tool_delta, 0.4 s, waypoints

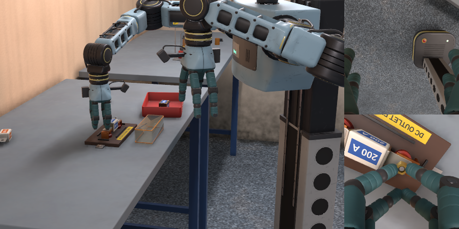R -220 561 1688, 0 100 0, 27 -1 -96, 8, tips 18 -12 130, 19 12 131, -19 6 129, -19 -6 129. L 57 360 1235, 0 100 0, -24 0 97, 112, tips 19 66 131, 19 -66 131, -19 -66 131, -19 66 131. Base. Camera 1466, 0 30 95, 100 0 0

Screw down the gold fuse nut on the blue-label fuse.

R500502500501500488499t500498500i500501500m500501500r500498500 L500500500500500500500 B500500500
